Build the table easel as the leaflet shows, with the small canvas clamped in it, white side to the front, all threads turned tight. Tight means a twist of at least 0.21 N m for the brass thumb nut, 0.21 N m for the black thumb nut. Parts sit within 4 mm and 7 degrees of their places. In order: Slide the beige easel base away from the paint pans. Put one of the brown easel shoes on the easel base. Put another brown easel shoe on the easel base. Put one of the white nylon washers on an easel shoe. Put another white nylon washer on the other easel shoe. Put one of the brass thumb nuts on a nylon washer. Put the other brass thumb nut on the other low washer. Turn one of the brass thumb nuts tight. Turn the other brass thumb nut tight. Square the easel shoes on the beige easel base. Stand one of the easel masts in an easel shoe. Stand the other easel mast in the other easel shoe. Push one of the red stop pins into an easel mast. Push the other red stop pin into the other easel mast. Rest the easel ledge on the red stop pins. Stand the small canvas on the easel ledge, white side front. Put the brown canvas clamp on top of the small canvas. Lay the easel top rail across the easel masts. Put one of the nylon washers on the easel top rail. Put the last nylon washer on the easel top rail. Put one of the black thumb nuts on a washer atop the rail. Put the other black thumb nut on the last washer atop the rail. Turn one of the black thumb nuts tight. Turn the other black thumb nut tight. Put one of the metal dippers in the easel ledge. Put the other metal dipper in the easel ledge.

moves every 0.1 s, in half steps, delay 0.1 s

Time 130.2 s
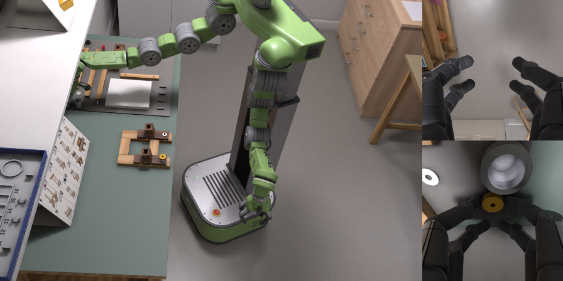C549 R367889629466594500500500400025t518480647i518521646m482514646r482489647e463822644 L577887484501600500600499497050t518533646i518467647m482467647r482533647e579851556

Rm500496500r500505500
Rm500496500r500505500
Rm500496500
Rm500496500
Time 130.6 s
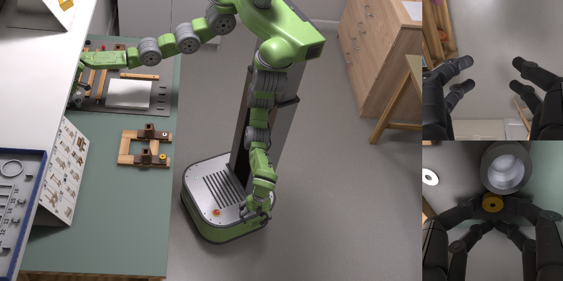C549 R367889629466594500500500400025t518480647i518521646m482510646r482494647e464822644 L577887484501600500600499497050t518533646i518467647m482467647r482533647e579851556

Rm500495500
Rt500503499i500497499m500496498r500505498
Rt500508498i500489497m500489495r500513494
Rt500513495i500482493m500483490r500520489
Rt500514495i500481493m500481490r500521489
Rt500514495r500520489
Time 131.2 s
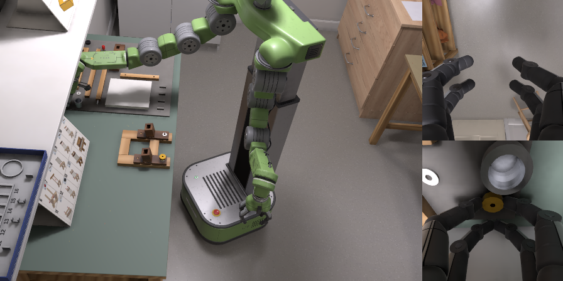C549 R367889629466594500500500400021t518482646i518519646m482507646r482496647e464822644 L577887484501600500600499497050t518533646i518467647m482467647r482533647e579851556

Rt500512495i500484494m500483491r500518490
Rt500513495i500482493m500481490r500520489
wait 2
R500480500t500511496i500485495m500484492r500517491
R502458500t500513495i500483494m500482491r500519490
R502432500t500508497i500489496m500488494r500513493
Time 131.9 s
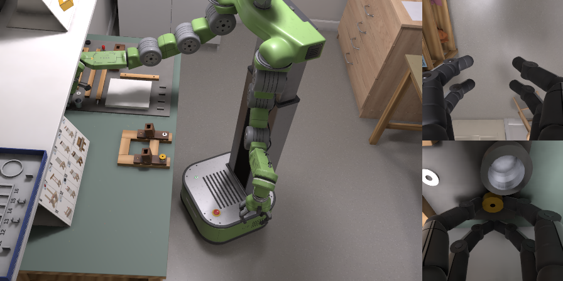C549 R367889629466594500500500400020t518482646i518519646m482507646r482496646e464822644 L577887484501600500600499497050t518533646i518467647m482467647r482533647e579851556

R510422500t500505499i500492498m500492497r500510496
R531408491t500507498i500490498m500490496r500512495
R559408479t500509497i500488496m500488494r500514493
R584420469t500511496i500486495m500485493r500516492
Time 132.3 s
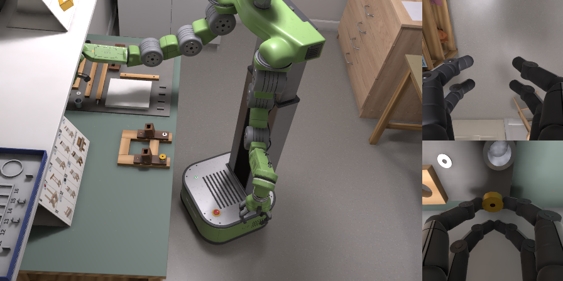C549 R369873628465594500500500400022t518482647i518519646m482508646r482496647e466823644 L577887484501600500600499497050t518533646i518467647m482467647r482533647e579851556

R599436462t500512496i500484494m500483492r500517491
R609452459t500513495i500482493m500482491r500519489
R611464458i500481493m500481490r500520489e567522485 Le500502498
R615474458
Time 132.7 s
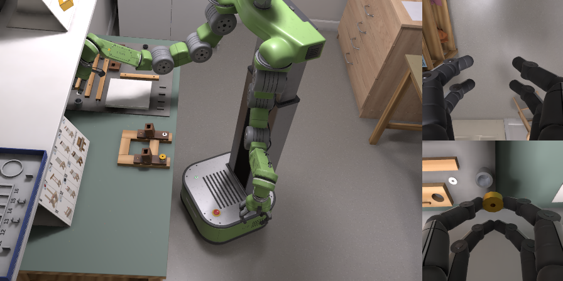C549 R388859620465594500500500400021t518483646i518519646m482507646r482497647e478831641 L577887484501600500600499497050t518533646i518467647m482467647r482533647e579851556

R615478456
R616486455
R616490455
R618496455
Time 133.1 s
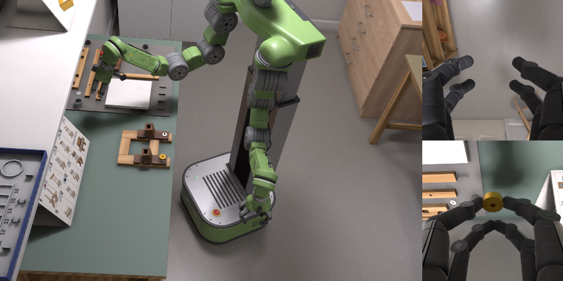C549 R412854611465594500500500400020t518483646i518519646m482507646r482497646e494836639 L577887484501600500600499497050t518533646i518467647m482467647r482533647e579852556

R617500457
R617506457
R617512457
R616518455
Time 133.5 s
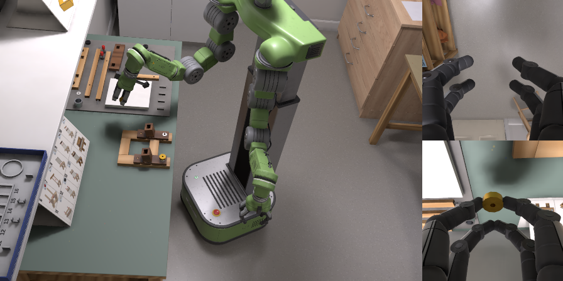C549 R437854602465594500500500400020t518483646i518519646m482507646r482497646e510840639 L577887484501600500600499497050t518533646i518467647m482467647r482533647e579852556

R616524455
R613534458
R609544461
R602558464
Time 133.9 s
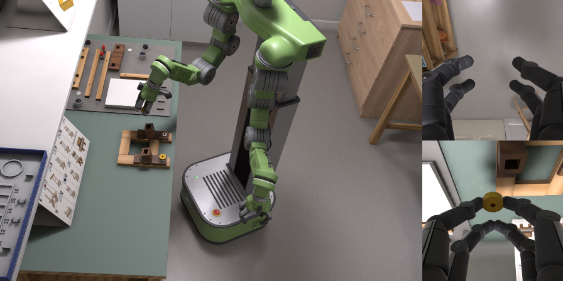C549 R461859592465594500500500400020t518483646i518519646m482507646r482497646e523843642 L577887484501600500600499497050t518533646i518467647m482467647r482533647e579852556

R588570468502500498500
R559572479
R533564491
R514540498
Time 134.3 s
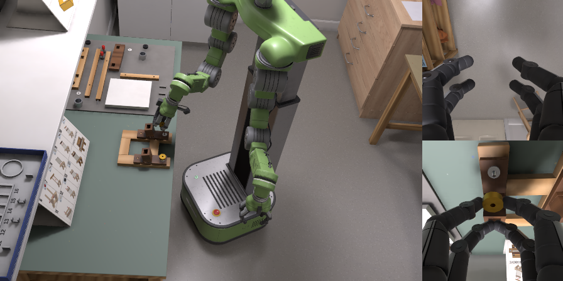C549 R478872586465594501500501400020t518483646i518519646m482507646r482497646e529851646 L577887484501600500600499497050t518533646i518467647m482467647r482533647e579852556

Rt500511495i499484494m500484492r500517491
Rt500507498i499490497m500490496r500511495
Rt500505498i499492498m500492497r500509496
hold
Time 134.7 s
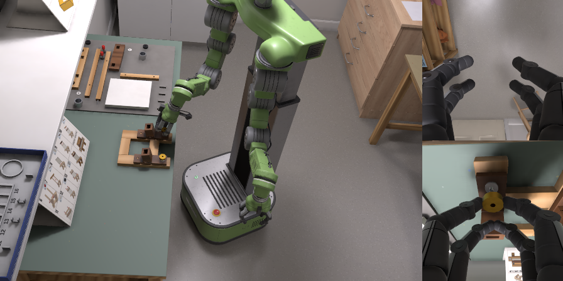C549 R480878585466594501500501400021t518482646i518519646m482507646r482497647e530854647 L577887484501600500600499497050t518533646i518467647m482467647r482533647e579852556

Ri499492497m500491496
R501502504498500498500i499492497
R503510504
R503516504498500500500
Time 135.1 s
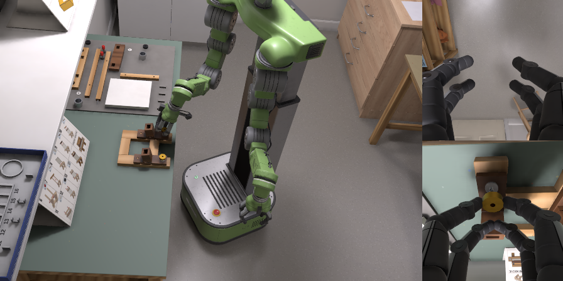C549 R480878585466594501500501400022t518482647i518519646m482508647r482496647e530854647 L577887484501600500600499497050t518533646i518467647m482467647r482533647e579852556

R501512504
R501510504
R500510502
R500508502
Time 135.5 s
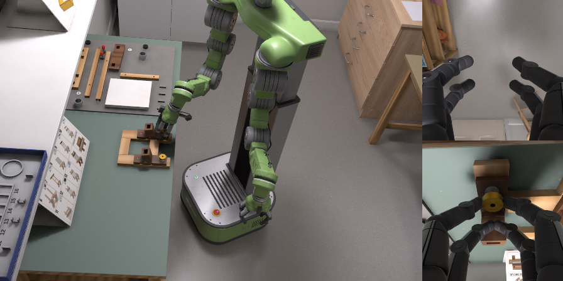C549 R480881585466594500500500400022t518482647i518519646m482508647r482496647e531855648 L577887484501600500600499497050t518533646i518467647m482467647r482533647e579852556

hold
Rt500508497i499491497m500489495r500512494
Rt500507498i499493498m500491496r500510495
Ri499493498
Rt500503499i500496499m500495498r500505498
Rt500500499i500499500m500499500r500501500
Rt500499500i500501500m500501500r500499500
Rt500498500i500502500m500502500r500498500
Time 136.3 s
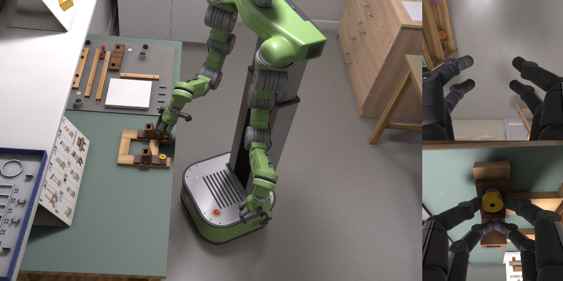C549 R480882585466594500500500400024t518480646i518520646m482509647r482495647e531856648 L577887484501600500600499497050t518533646i518467647m482467647r482533647e579852556

Rt500498500i500502499m500502499r500498499
R500500502t500497500i500503500m500503500r500497500
Rt500492500i500509500m500512500r500488500
Rm500515500r500482500
Rt500496500i500506501m500513500r500482500
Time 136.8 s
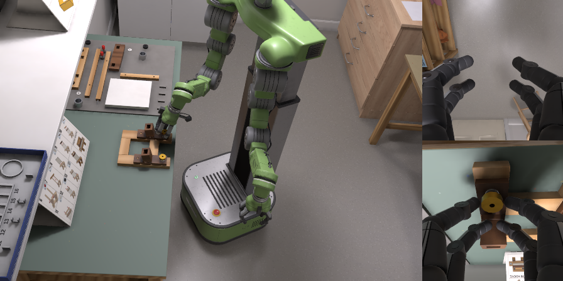C549 R480882585466594500500500400035t518475647i518525646m482515647r482489647e531856648 L577887484501600500600499497050t518533646i518467647m482467647r482533647e579852556

Rt500501500i500501501
Ri500498501r500494500
Ri500497500
R501492504
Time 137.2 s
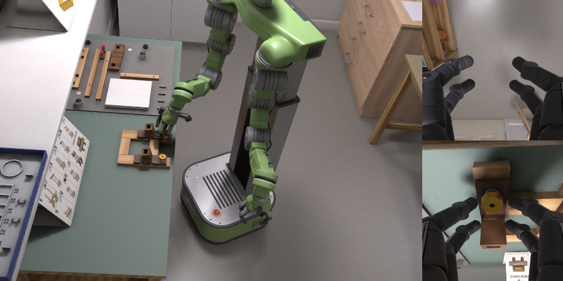C549 R480882585466594500500500400038t518474647i518528647m482525647r482474647e531856648 L577887484501600500600499497050t518533646i518467647m482467647r482533647e579852556

R500476502
R502464502
R502460502
R500470502
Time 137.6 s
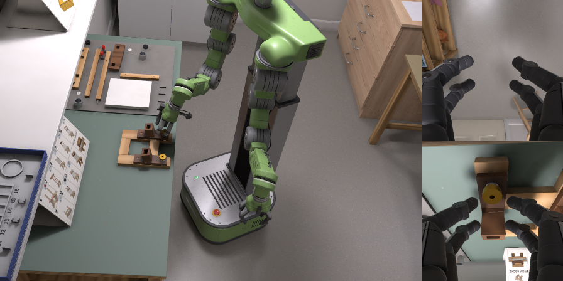C549 R480877585466594500500500400037t518474647i518527647m482526647r482474647e530854647 L577887484501600500600499497050t518533646i518467647m482467647r482533647e579852556

R500486502
R501496504
hold
R500498502
R498490502500492500500t500505500i500495500m500495500r500506500 L491488506500498500500t500495500i500506500m500506500r500494500
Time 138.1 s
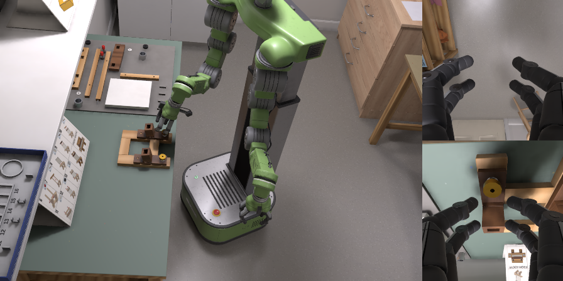C549 R480874585466594500500500400037t518474647i518527647m482526647r482474647e530852647 L577887484501600500600499497050t518533646i518467647m482467647r482533647e579852556

R495476505504480497500 L471470509500494500500t500489500i500512500m500512500r500488500
R489466510508462497500t500505500i500495500m500495500 L442456515500490502500t500488500i500513500m500512500r500488500
R482464513510446496500t500505500i500495500m500495500r500506500 L411454524499484504500t500498500i500504499m500504499r500496499
R476466514512434496500t500505500i500495500m500495500r500506500 L390458534499482504500t500490497i500516495m500515495r500484495
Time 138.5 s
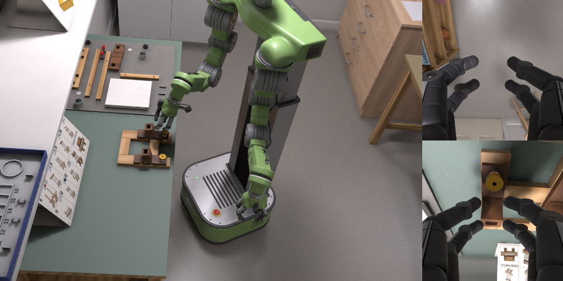C549 R479870586468595498514503401028t518479647i518522647m482521647r482479647e530849647 L571882485500600501600500501032t518524647i518476647m482475647r482524647e578847557

R472472515512430496500t500505500i500495500m500495500r500506500 L383466539501482504500t500497500i500503500m500504500r500496500
R470478515512428498500t500505500i500495500m500495500r500506500 L381472543501482504500t500491498i500513497m500512497r500488497
R470480515510428500500t500505500i500495500m500495500r500506500 L380476547501482504500t500502501i500496502m500497502r500504502
R470482515509428503500t500505500i500495500m500495500r500506500 L383480555501484504500t500501501
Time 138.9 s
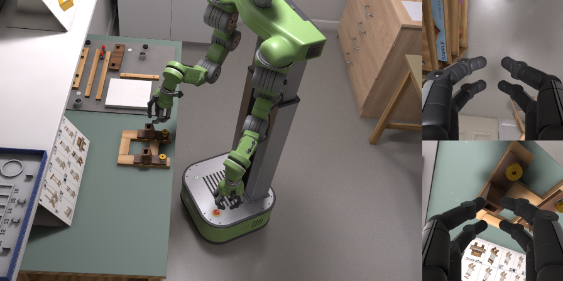C549 R474864588473596491560509420016t518485647i518517647m482516647r482485647e528845647 L547875493499600500599501514017t518518646i518484645m482484645r482516645e575840559

R468484515509428503500t500505500i500495500m500495500r500506500 L386482560501484504500i500494502
R468488515507428505500t500505500i500495500m500495500r500506500 L392484570501482506500
R468492515505430505500t500505500i500495500m500495500r500506499e494496503 L396486575501482506500e481486507
R468494515505430505500t500505500i500495500m500494500 L402490582501482506500
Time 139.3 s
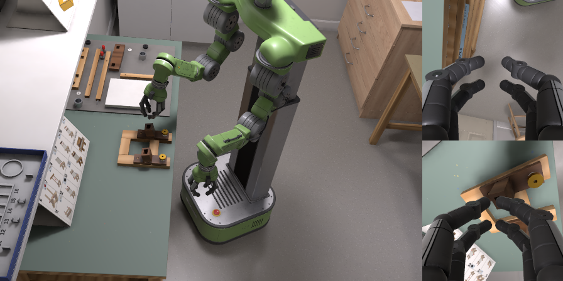C549 R467861591478596484591514462005t518491647i518511647m482511647r482492647e526841648 L522871505497600500596503527021t518519646i518481647m482481646r482519646e570838559

R466496513505428507500i500494500m500495500 L405494590503482506500
R467500511504428510500t500503499i500495498m500495498r500506498 L412498597503480506500
R467500509502428510500t500511495i500484492m500483492r500517492 L417500602501480504500
R469504511500428512500t500506497i500492496m500491496r500509496 L423508605503480504500
